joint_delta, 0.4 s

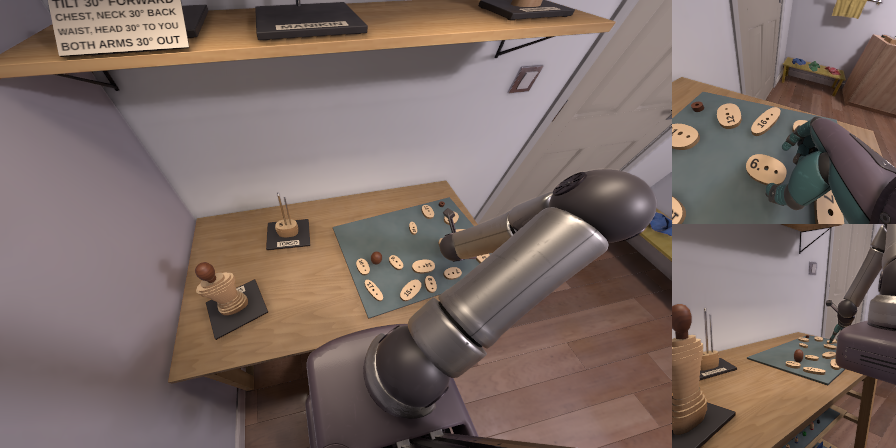R joints 68 52 25 116 35 -38 4, 409 -376 58, 45 -2 -89, -5 -100 0, 34, tips 15 13 124, 15 80 126, 6 44 74, -10 40 66, -22 39 60. Torso joints 685. Base. Camera 15 136 805, 61 -13 -78, -21 -98 0

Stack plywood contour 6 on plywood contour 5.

R479559493462486476510493t500504500i500496500m500500500r500500500l500500500 B500500500
